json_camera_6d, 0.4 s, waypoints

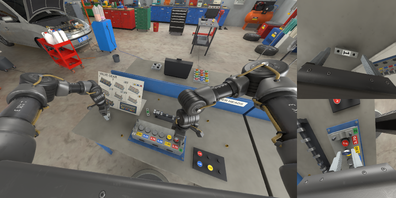R 168 212 584, 1 66 75, -37 70 -61, 30. L -343 120 825, 0 66 75, -27 -72 64, 96. Base. Camera 737, 0 -66 -75
{"right": {"position": [0.168, 0.212, 0.584], "rotation": [0.931, 0.271, -0.246, -0.366, 0.699, -0.615], "gripper": 0.030}, "left": {"position": [-0.343, 0.120, 0.825], "rotation": [-0.964, 0.199, -0.175, -0.265, -0.722, 0.640], "gripper": 0.096}, "base": [0.000, 0.000, 0.000]}

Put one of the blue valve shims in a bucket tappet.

{"right": {"position": [0.092, 0.213, 0.629], "rotation": [0.944, 0.248, -0.219, -0.331, 0.711, -0.621], "gripper": 0.028}, "left": {"position": [-0.343, 0.120, 0.825], "rotation": [-0.964, 0.199, -0.175, -0.265, -0.722, 0.639], "gripper": 0.096}, "base": [0.000, 0.000, 0.000]}
